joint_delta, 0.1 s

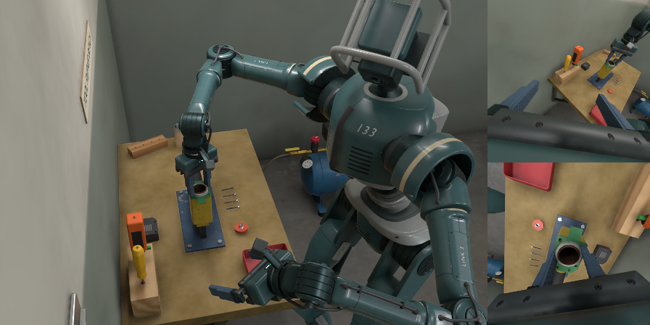R joints 94 56 -99 111 -89 84 -50, 427 -240 203, 0 0 -100, 97 26 0, 47. L joints 48 55 -31 102 105 -65 -36, 517 188 337, 35 -80 -50, -92 -40 1, 110. Torso joints 416. Base. Camera 808 826 1147, -35 -71 -61, -89 45 -1

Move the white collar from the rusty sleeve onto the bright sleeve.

R511501509502511514500490 B500500500
